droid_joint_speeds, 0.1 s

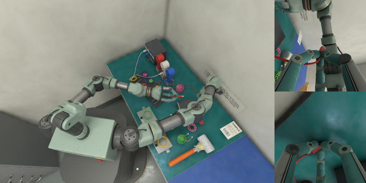R joints 82 62 -100 41 -107 91 -18, 477 -657 15, -1 0 -100, -86 52 1, 8, tips 0 -14 146, 9 5 145, -10 8 146. L joints 76 -16 -93 81 153 6 135, 353 -432 250, -5 -100 0, 56 -3 83, 2, tips 0 9 146, 7 -5 146, -8 -5 147. Torso joints 325. Base. Camera -81 -336 1116, 44 15 -88, 17 -98 -8

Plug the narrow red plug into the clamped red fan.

[0.15, 0.06, -0.05, 0.13, -0.09, 0.11, 0.03, 1.00, 0.000, 0.000, 0.000, 0.000, 0.000, 0.000, 0.000, 0.000, 0.000, 0.18, 0.12, -0.07, 0.24, 0.02, 0.16, 0.00, 1.00, 0.000, 0.000, 0.000, 0.000, 0.000, 0.000, 0.000, 0.000, 0.000, 0.000, 0.000, 0.000, 0.00]
